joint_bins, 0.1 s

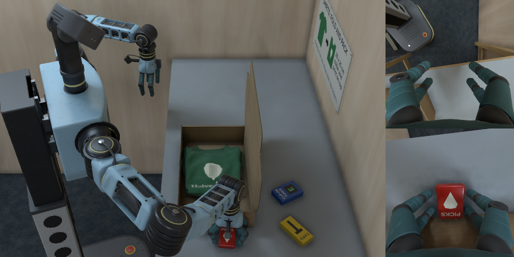R joints 87 76 -113 114 -102 67 66, 392 -335 16, 0 0 -100, -90 43 0, 61, tips 19 -39 131, 19 38 131, -19 38 131, -19 -39 131. L joints 103 91 -103 132 -90 90 101, 343 330 153, 0 0 -100, 51 86 0, 69, tips 18 42 131, 19 -42 131, -19 -43 131, -19 43 131. Torso joints 687. Base. Camera 6 -1123 1222, 25 71 -66, 94 -34 -1

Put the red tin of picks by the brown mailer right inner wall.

128 128 128 128 128 128 128 141 128 128 128 128 128 128 128 128 128 128 128 128 128 128 128 128 128 128 128 157 128 128 128 128 128 128 128 128 128 128 128 128 128 128 128 128
